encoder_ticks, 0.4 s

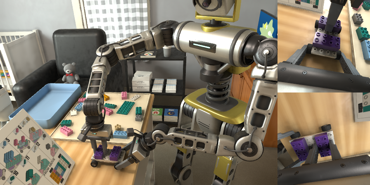R joints 74 32 -99 78 -100 70 8, 496 -175 49, 0 0 -100, 65 -76 0, 30. L joints 22 9 -60 89 13 -44 14, 437 -108 22, 51 -57 -65, -75 -66 0, 89. Torso joints 480. Base. Camera 787 502 686, -53 -71 -47, -78 62 -6
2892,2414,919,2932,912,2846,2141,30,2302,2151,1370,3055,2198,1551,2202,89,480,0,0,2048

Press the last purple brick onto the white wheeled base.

2892,2413,919,2932,911,2845,2141,50,2302,2151,1370,3056,2197,1550,2203,70,480,0,0,2048
